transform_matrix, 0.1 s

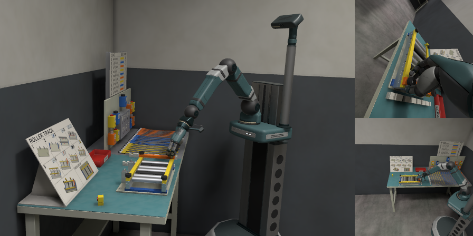R 683 120 92, 14 -24 -96, 85 52 0, 29, tips 15 25 124, 24 69 125, 6 69 125. Base. Camera 1641 1639 628, -53 -83 -19, -84 53 4
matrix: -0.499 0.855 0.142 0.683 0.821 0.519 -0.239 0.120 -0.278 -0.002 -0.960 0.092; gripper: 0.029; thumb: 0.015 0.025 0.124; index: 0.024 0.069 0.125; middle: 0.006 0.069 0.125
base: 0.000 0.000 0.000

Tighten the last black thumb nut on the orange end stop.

matrix: -0.499 0.855 0.142 0.684 0.821 0.519 -0.239 0.119 -0.278 -0.003 -0.961 0.093; gripper: 0.023; thumb: 0.015 0.027 0.124; index: 0.024 0.065 0.125; middle: 0.006 0.065 0.125
